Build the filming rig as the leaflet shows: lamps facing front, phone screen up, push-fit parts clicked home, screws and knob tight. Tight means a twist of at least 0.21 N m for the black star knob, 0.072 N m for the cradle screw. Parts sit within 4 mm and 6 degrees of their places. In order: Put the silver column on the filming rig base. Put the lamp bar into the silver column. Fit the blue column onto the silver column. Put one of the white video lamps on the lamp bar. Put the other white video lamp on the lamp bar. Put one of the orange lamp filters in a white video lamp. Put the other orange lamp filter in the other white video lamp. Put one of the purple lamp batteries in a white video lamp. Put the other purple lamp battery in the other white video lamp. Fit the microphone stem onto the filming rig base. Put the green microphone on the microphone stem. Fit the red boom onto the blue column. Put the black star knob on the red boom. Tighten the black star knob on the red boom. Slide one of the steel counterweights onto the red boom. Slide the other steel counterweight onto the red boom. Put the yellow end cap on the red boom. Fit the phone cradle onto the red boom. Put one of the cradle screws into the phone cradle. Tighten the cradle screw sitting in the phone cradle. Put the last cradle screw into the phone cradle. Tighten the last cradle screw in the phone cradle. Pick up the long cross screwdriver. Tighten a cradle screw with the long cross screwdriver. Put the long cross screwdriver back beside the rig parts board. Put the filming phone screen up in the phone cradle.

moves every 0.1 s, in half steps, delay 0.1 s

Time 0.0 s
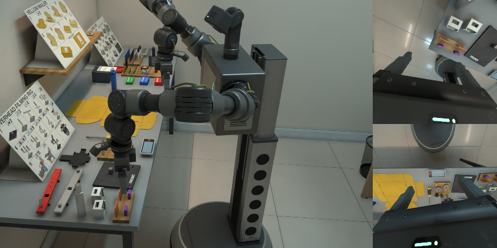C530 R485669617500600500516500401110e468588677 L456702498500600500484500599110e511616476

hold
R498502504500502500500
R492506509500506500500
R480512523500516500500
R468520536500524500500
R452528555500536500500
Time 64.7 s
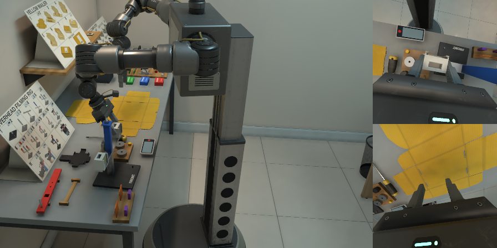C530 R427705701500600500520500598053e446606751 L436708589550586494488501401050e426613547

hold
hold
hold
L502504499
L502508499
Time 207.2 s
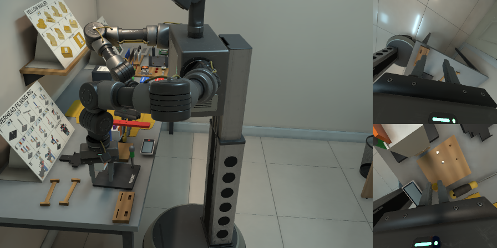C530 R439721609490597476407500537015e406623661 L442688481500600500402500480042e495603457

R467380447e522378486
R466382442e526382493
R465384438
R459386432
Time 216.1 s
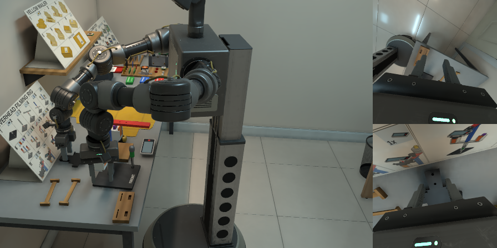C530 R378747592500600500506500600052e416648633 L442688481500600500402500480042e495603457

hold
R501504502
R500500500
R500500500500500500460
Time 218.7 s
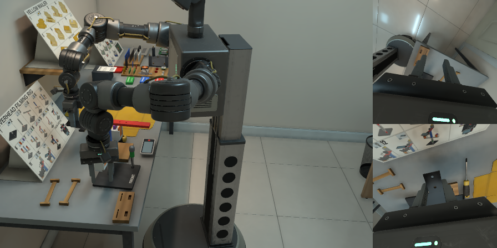C530 R390703605499600499510501599035e408609661 L442688481500600500402500480042e495603457

R538374541500504497500e531388550
R536380538500504497500e537394542
R530398535502504499500e536412535
R524418527
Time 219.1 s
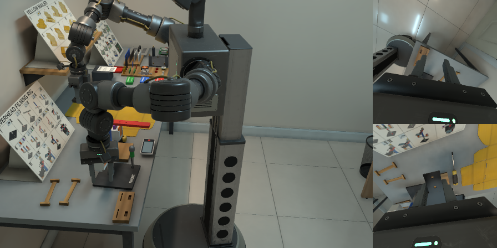C530 R397679612499600499513501599035e414588670 L442688481500600500402500480042e495603457

R519442518
R511462512500502497500
R505480506
R503490503e510484499
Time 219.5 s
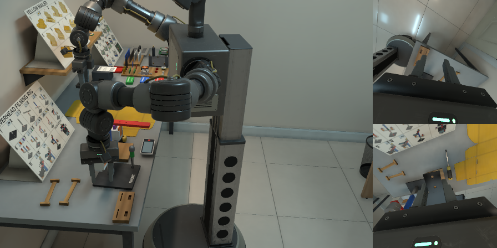C530 R400668616500600500514500599035e417583674 L442688481500600500402500480042e495603457

R501494502
hold
hold
hold
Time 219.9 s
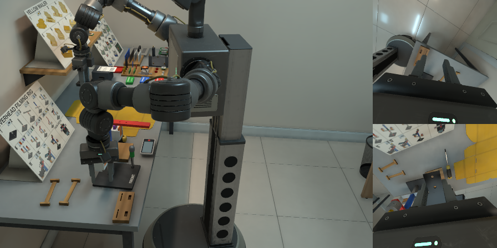C530 R400667616500600500515500599035e418581674 L442688481500600500402500480042e495603457

hold
B497500503
B488500514
B474499529
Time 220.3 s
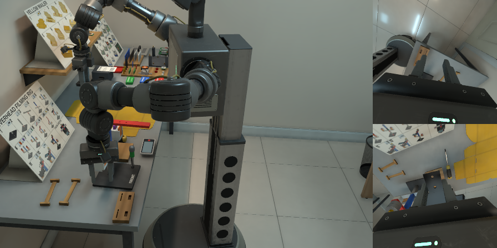C530 R400668615500600500514500599035e419581673 L443688481500600500402500480042e499603457

R509496498501500502500 L510498499 B461498544
L517496498 B450498555
L514496498 B441497565
R506496500 B437496571
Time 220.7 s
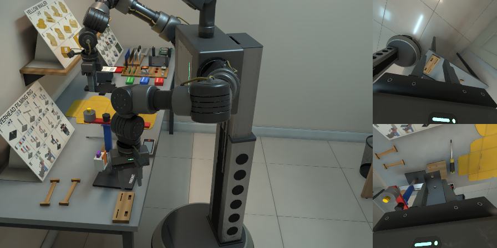C530 R418668602500600500501500600035e430581660 L478688474500600501406501467042e541603458

B435495574
B436496570
B441497563
B448497555
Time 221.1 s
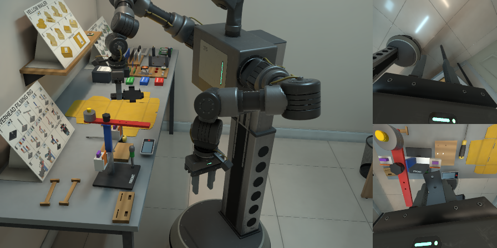C530 R448667586500600500480500598035e448581645 L533688474500600501414500448042e597603471

B460498545
R493502501 B472499530
R492504499 L490502498 B487499513
R487506501
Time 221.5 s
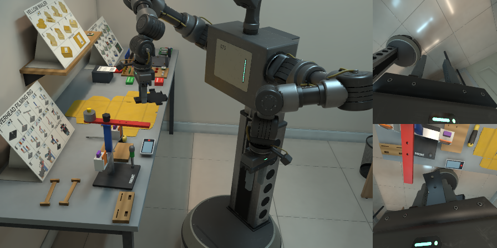C530 R467667581499600500469500595035e457581640 L565687479499600500421499439042e623603481

L487502498
hold
hold
hold
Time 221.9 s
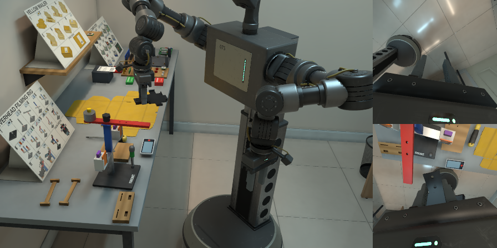C530 R465668581500600500469500595035e456581641 L563688479500600500421500439042e622603481

R500500494500504500500 B500500500
R490506485500512500500
R479514470500522500500
R473518457500532500500
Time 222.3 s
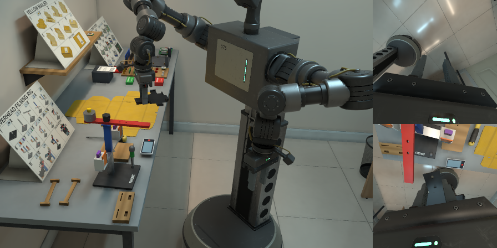C530 R465668580500600500474500597035e457582638 L563688479500600500421500439042e622603481

R470522444500542500500
R467524438500546500500
R471528446498540501500
R477530462498530501500
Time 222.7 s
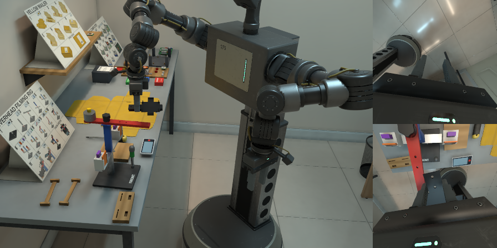C530 R459672569501600501501499600035e459589628 L563688479500600500421500439042e622603481

R487524479498518501500
R495516494
hold
R501502502
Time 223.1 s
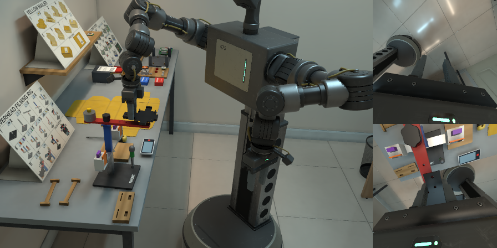C530 R456677565500600500512500599035e459592626 L563688479500600500421500439042e622603481

hold
hold
hold
hold
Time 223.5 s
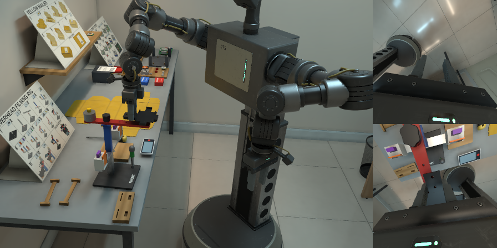C530 R456677565500600500512500599035e459592626 L563688479500600500421500439042e622603481

hold
R493502498
R485504492
R474508485
R469508482
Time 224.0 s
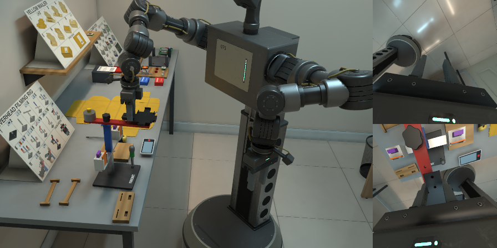C530 R454678564500600500512500599035e460593624 L563688479500600500421500439042e622603481

R473510487
R483512493
R495514497
R500512500
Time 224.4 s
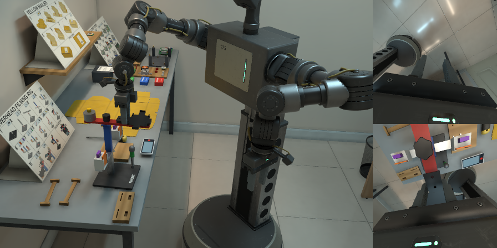C530 R450680562500600500512500599035e460596622 L563688479500600500421500439042e622603481

R500508500
R500506500
hold
hold
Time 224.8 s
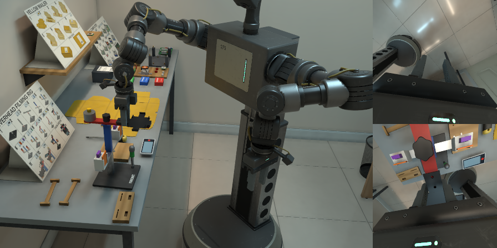C530 R450682562500600500512500599035e460597621 L563688479500600500421500439042e622603481

hold
R500502500
R500504500
R500506500
R500504500
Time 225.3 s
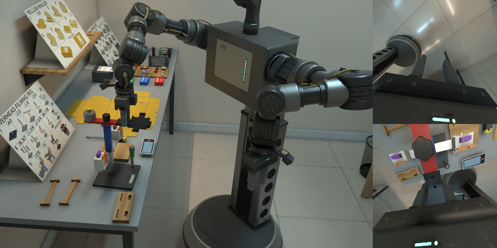C530 R450682562500600500512500599035e460597621 L563688479500600500421500439042e622603481

hold
hold
R501502502500500500514
hold
hold
